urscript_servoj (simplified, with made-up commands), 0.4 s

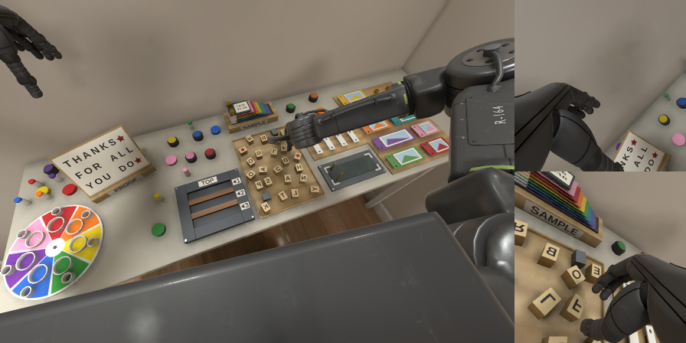R joints 92 47 -127 117 31 -65 111, 487 -204 57, 0 0 -100, 96 -27 0, 32, tips 12 17 105, 20 62 105, 5 62 106, -8 34 56, -18 33 50. L joints 147 63 -125 118 90 -71 52, 482 260 393, 0 0 -100, -100 0 0, 81, tips 13 10 103, 18 -89 104, 3 -90 105, -11 -90 102, -24 -88 86. Torso joints 745. Base. Head -13 61. Camera 117 -14 596, 47 -10 -88, -22 -98 0
right: servoj([1.6082, 0.8145, -2.2218, 2.0487, 0.5485, -1.1424, 1.9447])
right: rq_move(153)
right: set_thumb([0.012, 0.017, 0.105])
right: set_index([0.020, 0.062, 0.105])
right: set_middle([0.005, 0.062, 0.106])
right: set_ring([-0.008, 0.034, 0.056])
right: set_little([-0.018, 0.033, 0.050])
left: servoj([2.5630, 1.0965, -2.1734, 2.0571, 1.5748, -1.2407, 0.9130])
left: rq_move(0)
left: set_thumb([0.013, 0.010, 0.103])
left: set_index([0.018, -0.089, 0.104])
left: set_middle([0.003, -0.090, 0.105])
left: set_ring([-0.011, -0.090, 0.102])
left: set_little([-0.024, -0.088, 0.086])
set_torso([0.745])
set_base([0.000, 0.000, 0.0000])
set_head([-0.2183, 1.0698])

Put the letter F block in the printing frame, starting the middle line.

right: servoj([1.5491, 0.8041, -2.1753, 2.0299, 0.5200, -1.1363, 1.9016])
right: rq_move(152)
right: set_index([0.020, 0.062, 0.106])
right: set_little([-0.018, 0.033, 0.051])
left: servoj([2.5614, 1.0989, -2.1754, 2.0612, 1.5707, -1.2386, 0.9156])
set_torso([0.747])
